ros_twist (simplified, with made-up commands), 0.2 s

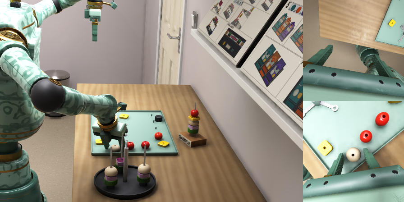R 416 -215 23, 23 40 -89, 88 -48 1, 54. L 348 342 302, 0 0 -100, 0 -100 0, 110. Base. Camera 312 -1795 771, 13 93 -34, 99 -12 5

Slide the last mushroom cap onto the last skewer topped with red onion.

right_twist: {linear: {x: 0.002, y: -0.001, z: -0.005}, angular: {x: 0.00, y: 0.00, z: 0.00}}
right_gripper: {position: 0.054}
left_twist: {linear: {x: 0.000, y: 0.000, z: 0.000}, angular: {x: 0.00, y: 0.00, z: 0.00}}
left_gripper: {position: 0.110}
cmd_vel: {linear: {x: 0.000, y: 0.000}, angular: {z: 0.00}}
